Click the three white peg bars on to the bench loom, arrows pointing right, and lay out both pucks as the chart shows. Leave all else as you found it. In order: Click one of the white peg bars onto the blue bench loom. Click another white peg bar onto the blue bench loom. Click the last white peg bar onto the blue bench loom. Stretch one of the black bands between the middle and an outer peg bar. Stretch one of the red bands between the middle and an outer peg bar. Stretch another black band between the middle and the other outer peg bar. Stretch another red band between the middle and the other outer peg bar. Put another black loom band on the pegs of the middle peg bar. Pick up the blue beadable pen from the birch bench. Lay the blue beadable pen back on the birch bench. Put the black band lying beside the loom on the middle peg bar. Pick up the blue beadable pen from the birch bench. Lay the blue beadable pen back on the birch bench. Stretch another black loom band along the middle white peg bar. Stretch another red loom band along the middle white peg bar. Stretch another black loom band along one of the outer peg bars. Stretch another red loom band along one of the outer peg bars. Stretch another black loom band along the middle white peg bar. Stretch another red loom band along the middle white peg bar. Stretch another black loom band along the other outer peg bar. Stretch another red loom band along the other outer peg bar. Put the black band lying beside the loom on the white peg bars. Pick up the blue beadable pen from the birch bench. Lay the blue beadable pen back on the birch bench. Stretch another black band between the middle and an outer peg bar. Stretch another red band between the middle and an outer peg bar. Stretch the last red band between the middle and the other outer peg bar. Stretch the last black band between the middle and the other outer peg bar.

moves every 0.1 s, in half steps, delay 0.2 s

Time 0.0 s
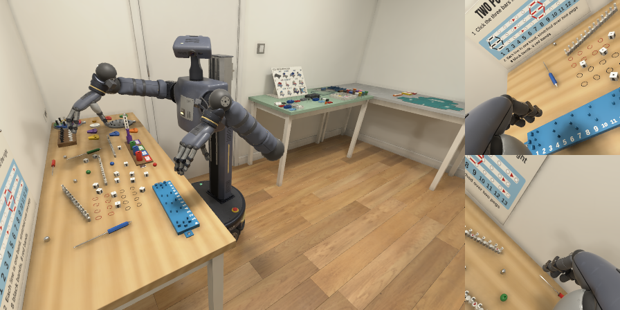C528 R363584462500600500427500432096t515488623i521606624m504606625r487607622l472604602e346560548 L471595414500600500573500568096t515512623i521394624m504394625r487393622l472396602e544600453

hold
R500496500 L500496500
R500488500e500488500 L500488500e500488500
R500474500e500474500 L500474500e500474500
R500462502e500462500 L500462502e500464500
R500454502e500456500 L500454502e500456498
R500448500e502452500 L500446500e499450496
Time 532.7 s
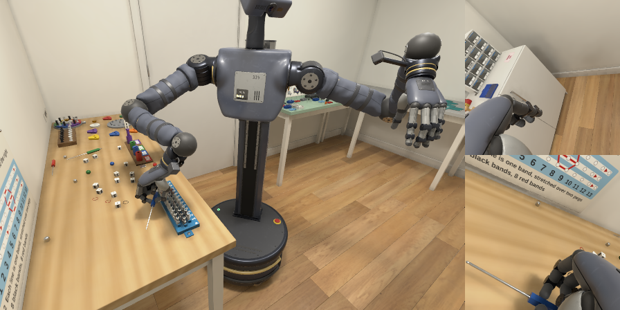C528 R444619393499600496401498484001t518534606i519557608m506544565r490542558l479541553e412565455 L614553387500600500525500597096t515512623i521394624m504394625r487393622l472396602e653558459

R538476528517478505500e504470479
R538476528519480505500e509462472
R536478528521482504500e513460469
R533484524519486505500e517466470
R530490517515492505500e519472472
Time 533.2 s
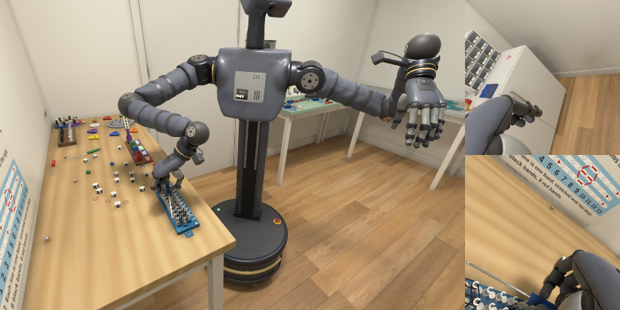C528 R454614401495599511407500464001t518534606i519557608m506544566r490542559l479541553e413557450 L614553387500600500525500597096t515512623i521394624m504394625r487393622l472396602e653558459

R522496510509496504500i500496498r500500501e518476476
R513500506e510482486
R507502503502500500500t500502499e505490493
Rm500500501
hold
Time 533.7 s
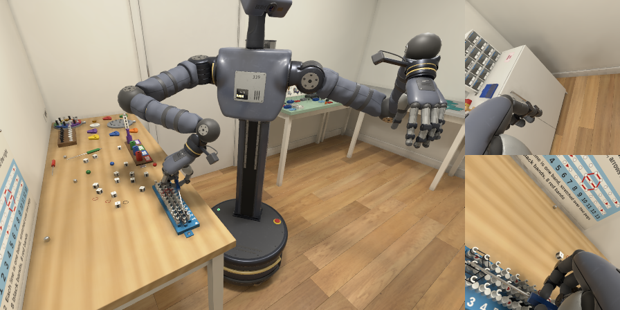C528 R459612404492598518409499460001t518534606i518557608m506544566r490542559l479541553e417552445 L614553387500600500525500597096t515512623i521394624m504394625r487393622l472396602e653558459

hold
R500502500
R500506498500498500500e498490498
R500510498e499486496
R500512498498498498500e501486496
R501514496e503490495
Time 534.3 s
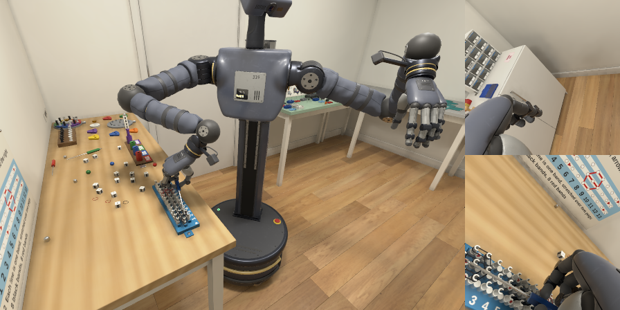C528 R459614404492598518409500459001t518534606i518556608m506544567r490542559l479541553e417550444 L614553387500600500525500597096t515512623i521394624m504394625r487393622l472396602e653558459

R501510494e507490493
R501506494e507490493
R501504496e505486493
hold
hold
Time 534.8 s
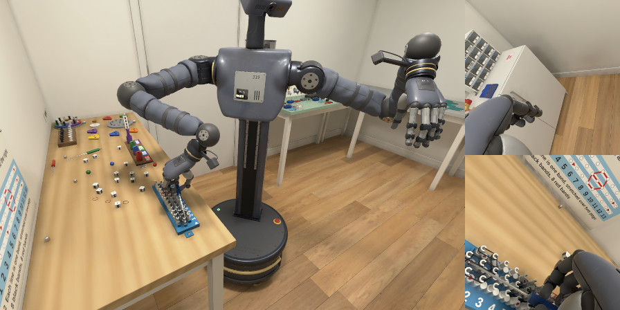C528 R459616403492598517409500459001t518534606i518556608m506544567r490542559l479541553e418547443 L614553387500600500525500597096t515512623i521394624m504394625r487393622l472396602e653558459

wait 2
R500500500
R502502498e507486493
R501502496500498502500e508482490
R501500496e510484490
R503502495e507486493
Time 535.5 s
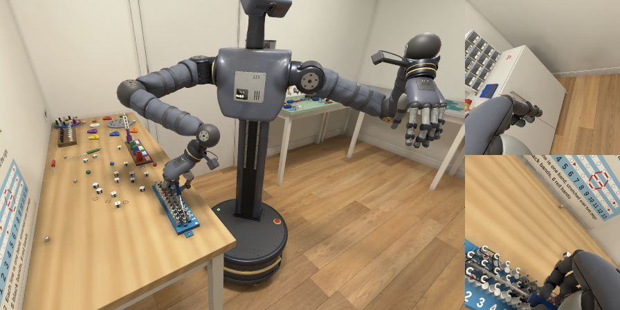C528 R459617402492598517409500458001t518534606i518556608m506544567r490542559l479541553e419544441 L614553387500600500525500597096t515512623i521394624m504394625r487393622l472396602e653558459

R503502493e507484493
R503502493e509488492
R503502495e509488492
R503502493e507494495
R503502493e504498497
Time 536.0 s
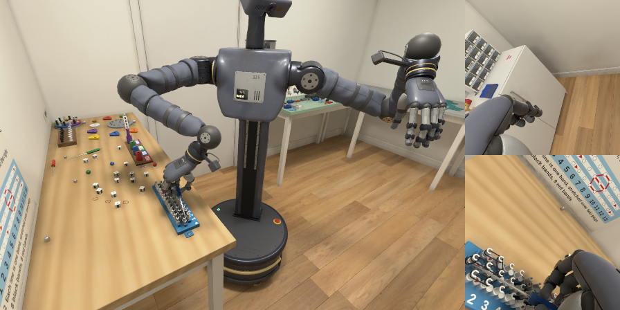C528 R460617401491598517409499458001t518534606i518556608m506544567r490542559l479541553e421541439 L614553387500600500525500597096t515512623i521394624m504394625r487393622l472396602e653558459

R503504493e504500497
hold
hold
R500500500
hold
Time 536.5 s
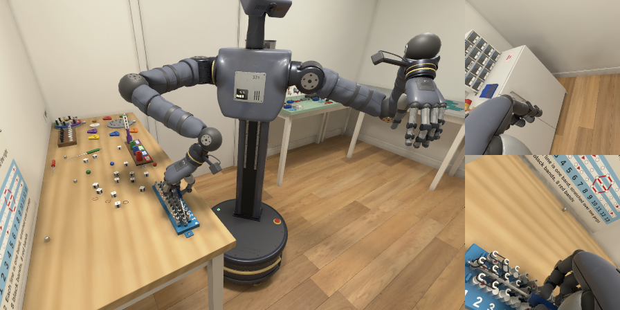C528 R460618399491598517409499458001t518534606i518556608m506544567r490542559l479541553e422541439 L614553387500600500525500597096t515512623i521394624m504394625r487393622l472396602e653558459

hold
R500502498500500498500
R502504498497498496500
R501506496493496495500
R499506496491494496500
R496506499489494494500
R494506499486494492500
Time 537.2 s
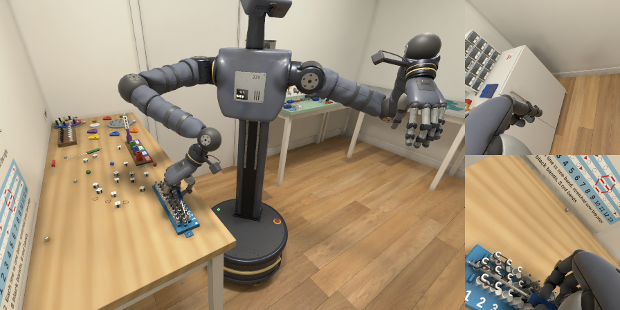C528 R461619399494599514410500456001t518534606i518556608m506544567r490542559l479541553e421542440 L614553387500600500525500597096t515512623i521394624m504394625r487393622l472396602e653558459

R494504501484494493500
R494504501486494492500
R494504501486494492500
R494504501486496492500
R494504501489496494500
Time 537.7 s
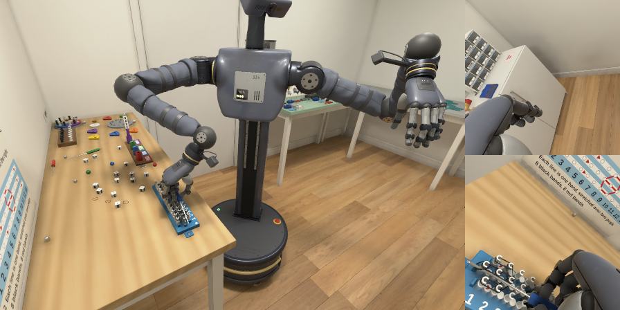C528 R460620398500600502413501451001t518534606i518556608m506544567r490542559l479541553e415542444 L614553387500600500525500597096t515512623i521394624m504394625r487393622l472396602e653558459

R492504499491494494500
R491502498493494495500
R489502496493494497500
R493500493496494499500
R497500492
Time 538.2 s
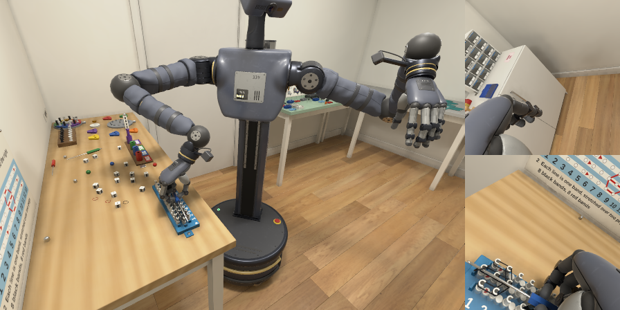C528 R458621397505600493415501447001t518534606i518556608m506544567r490542559l479541553e410543449 L614553387500600500525500597096t515512623i521394624m504394625r487393622l472396602e653558459

R501500492
R503500493t499502499
hold
hold
hold
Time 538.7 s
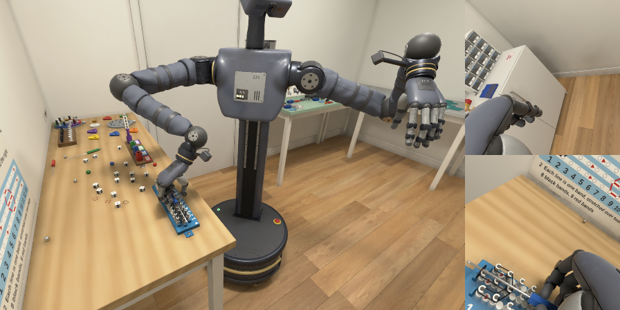C528 R457621395506599492417500445001t518534606i518556608m506544567r490542559l479541553e410543449 L614553387500600500525500597096t515512623i521394624m504394625r487393622l472396602e653558459

hold
R502500500498500498500
R504500497493502497500
R502498498489504494500e495498505
R500494498486504490500
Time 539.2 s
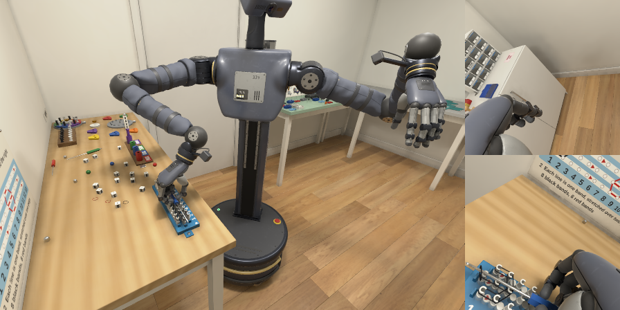C528 R458621395506599491416500445001t517534606i518556608m506544567r490542559l479541553e410543449 L614553387500600500525500597096t515512623i521394624m504394625r487393622l472396602e653558459

R490490502486502492500
R479492508489500494500
R466494514493498495500
R455498520498496498500
R451500523500496500500
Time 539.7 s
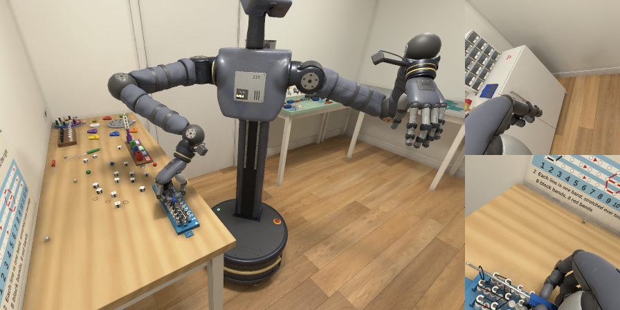C528 R455620395512597480416500446001t517534606i518556608m506544567r490542559l479541553e404542455 L614553387500600500525500597096t515512623i521394624m504394625r487393622l472396602e653558459

R449500523500496500500e468488547
R449500522e468488549
R449502523500496500500e467486553
R449502523
R447500524500496500500
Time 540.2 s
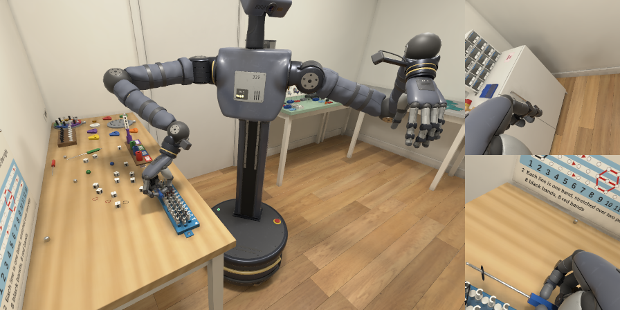C528 R443620401513597480417500444001t517534606i518556608m506544567r490542559l479541553e397540465 L614553387500600500525500597096t515512623i521394624m504394625r487393622l472396602e653558459

R447502524
R449504523500496500500
R451508523502496502500
R451512523502496502500e486492545
R451516523502494502500
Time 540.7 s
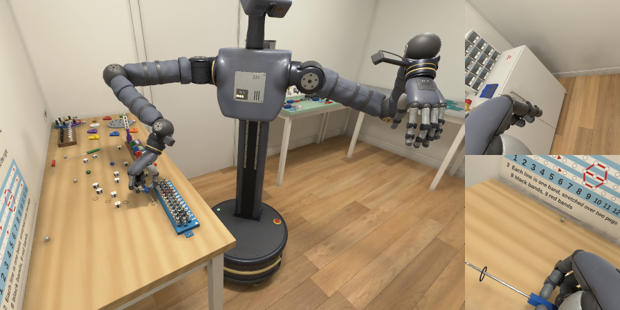C528 R430620407514597480419500441001t517534606i518556608m506544567r490542559l479541553e390539480 L614553387500600500525500597096t515512623i521394624m504394625r487393622l472396602e653558459

R454518525503494504500
R456520524505494505500
R459518520507494505500
R468512512512494508500
R478504504515496514500e501504494
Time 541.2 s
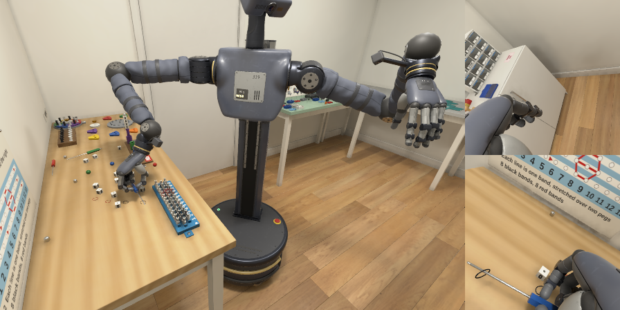C528 R416625414512598485423500436001t517534606i518556608m506544567r490542559l479541553e387538493 L613553387500600500525500597096t515512623i521394624m504394625r487393622l472396602e653558459

R489496496520496519500
R498494490524496520500
R501488486524496520500
R503488485524498522500
R507484484524500522500
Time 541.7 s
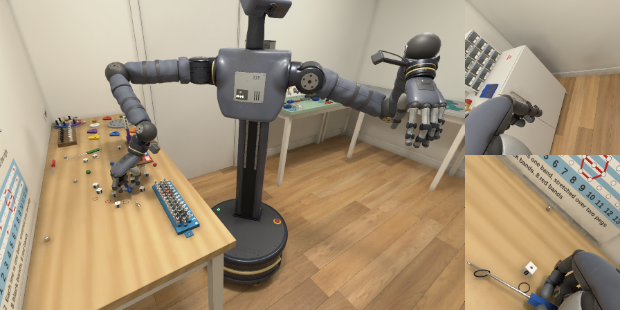C528 R412625414499600501426500433001t517534606i518556608m506544567r490542559l479541553e388538485 L614553387500600500525500597096t515512623i521394624m504394625r487393622l472396602e653558459

R509480484524500522500
R511480484524500522500
R509480482524500522500
R509480482524500522500
R511480484524500522500
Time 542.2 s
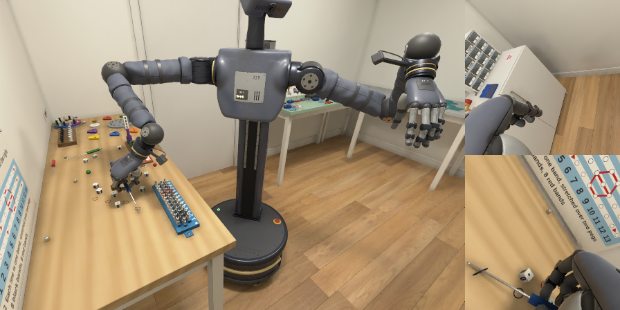C528 R413621411479595523426500433001t517534606i518556608m506544567r490542559l479541553e395535468 L614553387500600500525500597096t515512623i521394624m504394625r487393622l472396602e653558459

R514482485524500522500e539492438
R514482485524500522500e544490441
R512482486524500522500e545492445
R512482486522500520500
R510482490519500517500
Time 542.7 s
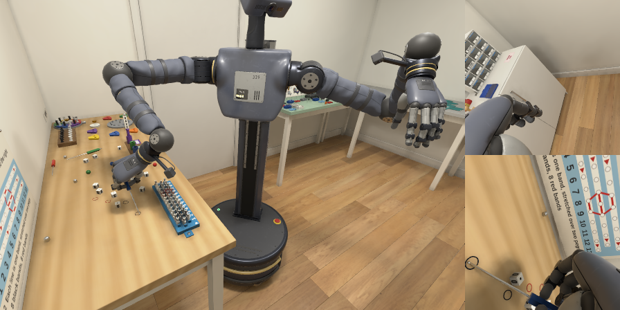C528 R415615407461581543426500433001t517534606i518556608m506544567r490542559l479541553e406533452 L614553387500600500525500597096t515512623i521394624m504394625r487393622l472396602e653558459

R505484495515500514500e531488470
R498486502508500509500
R497486505
R495490507
R497494505
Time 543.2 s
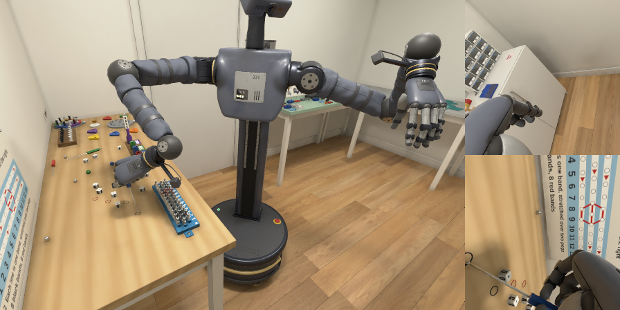C528 R416611406451570553426499433001t517534606i518556608m506544567r490542559l479541553e412531446 L614553387500600500525500597096t515512623i521394624m504394625r487393622l472396602e653558459

hold
R500498500
hold
hold
R499502496498504498500
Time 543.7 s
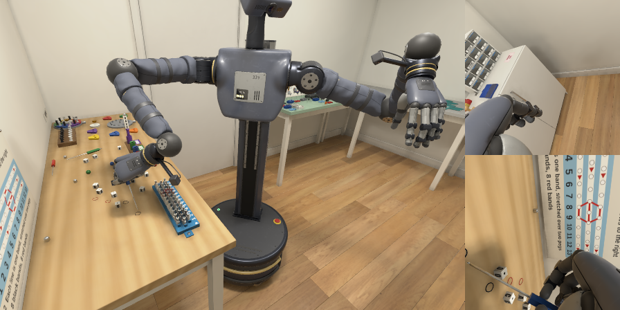C528 R416609407451570553426499433001t517534606i518556608m506544567r490542559l479541553e411530447 L614553387500600500525500597096t515512623i521394624m504394625r487393622l472396602e653558459

R501504492493508495500
R501506486485514495500
R502506479480520491500
R504508475476524490500
R504510475476526490500
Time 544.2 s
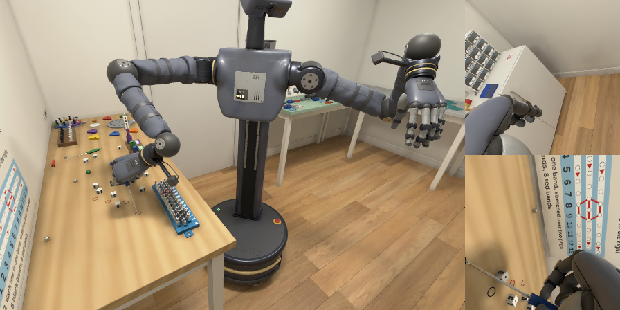C528 R416610405458575551421497439001t517534606i518556608m506544567r490542559l479541553e411532447 L614553387500600500525500597096t515512623i521394624m504394625r487393622l472396602e653558459

R504510475476526490500
R504508475474526491500
R504508477474526491500e500506500
R504508477474526489500
R504510475474526489500
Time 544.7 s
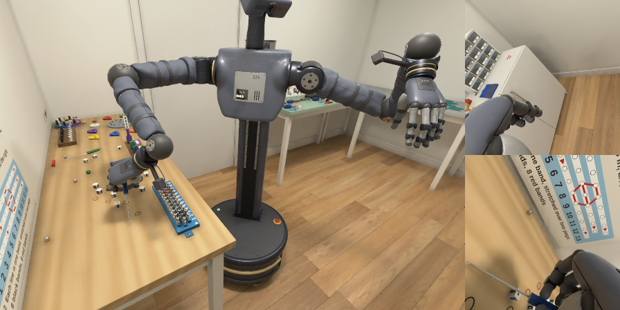C528 R418613397477589540408494461001t517534606i518556608m506544567r490542559l479541553e411535447 L614553387500600500525500597096t515512623i521394624m504394625r487393622l472396602e653558459

R504510477476526490500
R504510477476526490500
R504510477474526491500
R502512479477528494500
R500512480479530498500
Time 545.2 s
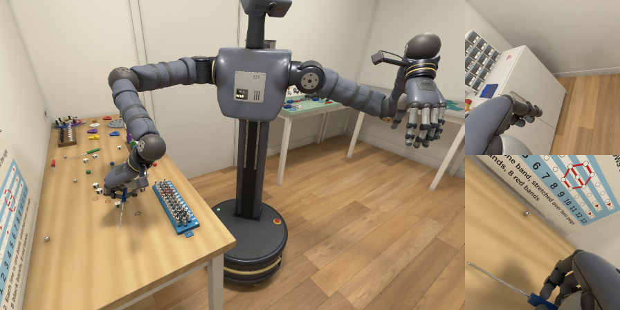C528 R420616390493597522401497485001t517534606i518556608m506544567r490542559l479541553e411539448 L614553387500600500525500597096t515512623i521394624m504394625r487393622l472396602e653558459

R498514480484530501500
R495516483487532504500e521512482
R495516485487534506500
R495516485489534506500
R493516485489536508500
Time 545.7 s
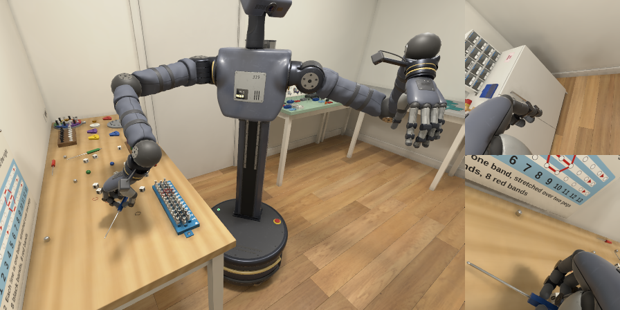C528 R419620385497600507401496514001t517534606i518556608m506544567r490542560l479541553e415543445 L614553387500600500525500597096t515512623i521394624m504394625r487393622l472396602e653558459

R493516485489536508500
R495516485489534508500
R495516485489534508500
R495516485489534508500
R495516485489536508500
